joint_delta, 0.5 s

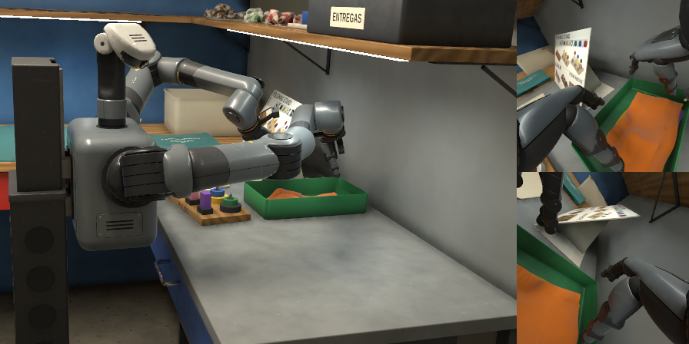R joints 94 18 -68 62 83 -45 -13, 704 188 124, 36 9 -93, 29 94 20, 96, tips 17 -12 122, 29 102 125, 6 107 125, -13 40 67. L joints 120 84 -104 120 -106 82 -53, 531 207 121, 33 -18 -92, -50 -87 -1, 96, tips 17 13 122, 29 -102 125, 6 -107 125, -13 -41 67. Torso joints 458. Base. Camera -148 -1466 549, 34 91 -24, 94 -34 5

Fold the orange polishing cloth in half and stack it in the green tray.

R467685498737417501700500t500499500i501503499m500500500r500501500 L537511525528510523426500t500501500i501497499m500500500r500500500 B500500500
